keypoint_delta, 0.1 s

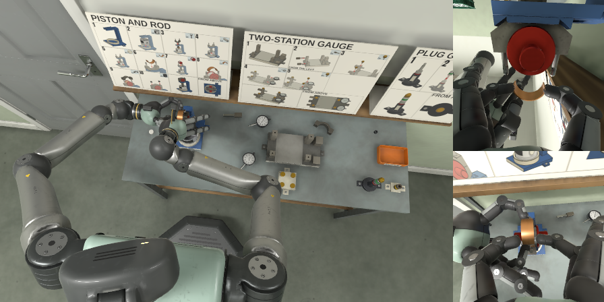R -167 1054 419, 10 72 69, 99 -2 -12, 22, tips 0 -21 129, 23 100 131, 0 19 131, -23 103 129. L -164 1067 431, 99 -1 -13, 13 -4 99, 43, tips 0 32 129, 23 -78 145, 0 -28 130, -23 -84 143. Base. Camera 1307, 0 96 27, 100 0 0

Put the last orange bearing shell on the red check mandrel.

R500500500507500499493500501t500505500i500503497m500495500r500500500 L500500500498501485502499515t500494498i500500500m500509497r500495497 B500500500
